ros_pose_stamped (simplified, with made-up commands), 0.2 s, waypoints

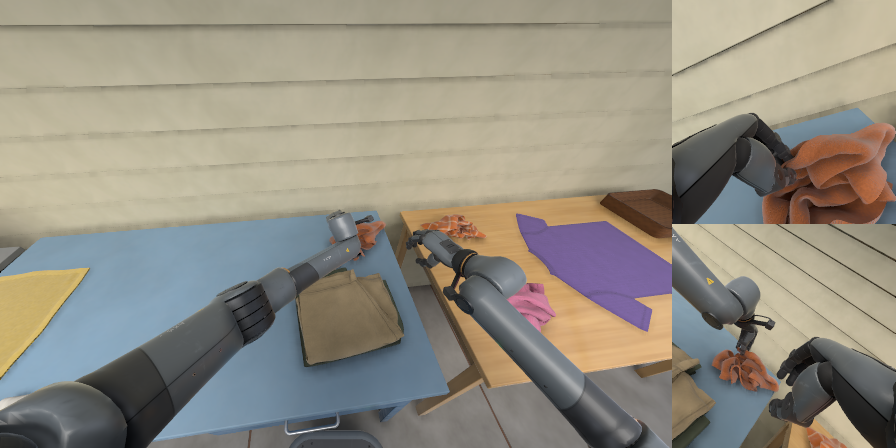R 551 -233 1005, 45 21 -87, 79 36 49, 30, tips 17 24 124, 26 70 125, 6 70 124, -15 70 121. L 751 -30 899, 25 -21 -95, -90 -41 -14, 6, tips 17 -33 124, 24 -54 125, 6 -57 125, -13 -54 121. Base. Head 0 43. Camera 133 0 1508, 73 0 -68, 0 -100 0
right_pose: {position: {x: 0.5506, y: -0.2325, z: 1.0046}, orientation: {x: 0.524, y: 0.812, z: 0.217, w: 0.136}}
right_gripper: {position: 0.0299}
right_thumb: {thumb_x: 0.0170, thumb_y: 0.0238, thumb_z: 0.1235}
right_index: {index_x: 0.0256, index_y: 0.0701, index_z: 0.1246}
right_middle: {middle_x: 0.0056, middle_y: 0.0703, middle_z: 0.1245}
right_ring: {ring_x: -0.0147, ring_y: 0.0704, ring_z: 0.1214}
left_pose: {position: {x: 0.7515, y: -0.0303, z: 0.8992}, orientation: {x: 0.825, y: -0.541, z: 0.162, w: 0.018}}
left_gripper: {position: 0.0060}
left_thumb: {thumb_x: 0.0173, thumb_y: -0.0332, thumb_z: 0.1235}
left_index: {index_x: 0.0241, index_y: -0.0544, index_z: 0.1253}
left_middle: {middle_x: 0.0056, middle_y: -0.0571, middle_z: 0.1249}
left_ring: {ring_x: -0.0132, ring_y: -0.0543, ring_z: 0.1213}
base: {forward: 0.0000, left: 0.0000, turn_left: 0.000}
head: {pan: 0.000, tilt: 0.750}

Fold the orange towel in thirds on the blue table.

right_thumb: {thumb_x: 0.0169, thumb_y: 0.0239, thumb_z: 0.1235}
right_index: {index_x: 0.0260, index_y: 0.0709, index_z: 0.1249}
right_middle: {middle_x: 0.0056, middle_y: 0.0711, middle_z: 0.1242}
right_ring: {ring_x: -0.0147, ring_y: 0.0696, ring_z: 0.1212}
left_pose: {position: {x: 0.7515, y: -0.0304, z: 0.8993}, orientation: {x: 0.825, y: -0.541, z: 0.162, w: 0.019}}
left_gripper: {position: 0.0000}
left_thumb: {thumb_x: 0.0173, thumb_y: -0.0377, thumb_z: 0.1235}
left_index: {index_x: 0.0231, index_y: -0.0478, index_z: 0.1243}
left_middle: {middle_x: 0.0056, middle_y: -0.0510, middle_z: 0.1248}
left_ring: {ring_x: -0.0122, ring_y: -0.0487, ring_z: 0.1212}
